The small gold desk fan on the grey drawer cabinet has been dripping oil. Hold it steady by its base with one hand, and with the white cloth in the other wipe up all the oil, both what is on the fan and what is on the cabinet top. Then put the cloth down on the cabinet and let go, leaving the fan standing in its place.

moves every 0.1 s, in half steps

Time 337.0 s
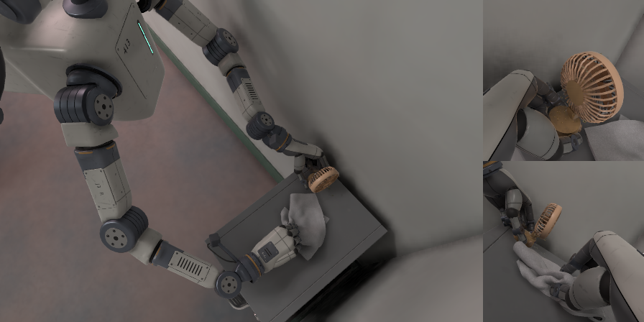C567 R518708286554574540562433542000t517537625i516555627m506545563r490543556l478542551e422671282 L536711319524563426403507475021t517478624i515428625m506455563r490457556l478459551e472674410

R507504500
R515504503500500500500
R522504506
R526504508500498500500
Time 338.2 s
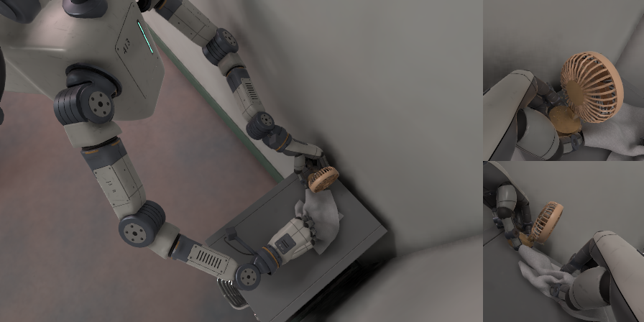C567 R527708291552574542561433543000t517537625i516555627m506545563r490543556l478542551e432670284 L536711319524563426403507475021t517478624i515428625m506455563r490457556l478459551e472674410

hold
hold
hold
hold
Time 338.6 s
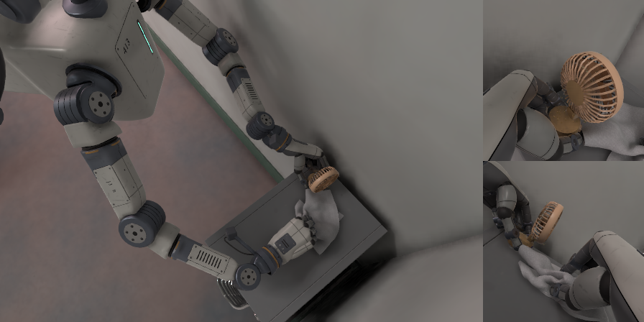C567 R527708291552574541561433543000t517537625i516555627m506545563r489543556l478542551e432670284 L536711319524563426403507475021t517478624i515428625m506455563r490457556l478459551e472674410

hold
hold
R503504501500494500500
R505506501500490500500
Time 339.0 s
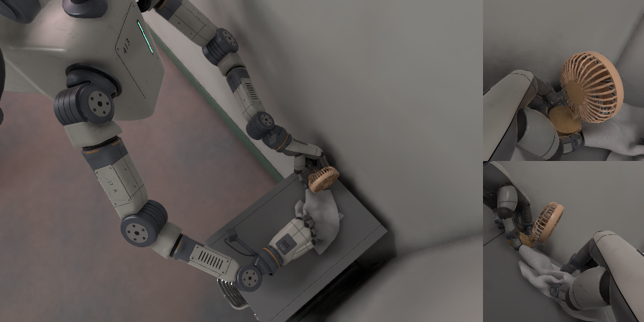C567 R528708291551574543559433545000t517537625i516556627m506545563r490543556l478542551e434670285 L536711319524563426403507475021t517478624i515428625m506455563r490457556l478459551e472674410

R508506502500486500500
R507506505500484500500
R505506504498482501500
R502504503498484501500
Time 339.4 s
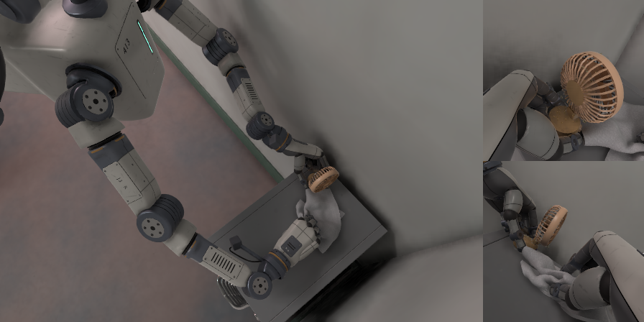C567 R529708292546574548553433551000t517537625i516556627m506545563r490543556l478542551e444666286 L536711319524563426404507475021t517478624i515428625m506455563r490457556l478459551e472674410

hold
R501504502500502500500
R504506500500510500500
R504506500500516500500
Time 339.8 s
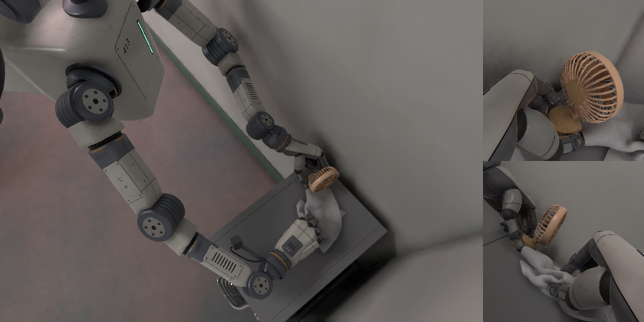C567 R529708292548574547555433549000t517537625i516556627m506545563r490543556l478542551e444666287 L536711319524563426403507475021t517478624i515428625m506455563r490457556l478459551e472674410

R503504498498518501500
R504504495498518501500
R504506495500518500500
R500506496500518500500
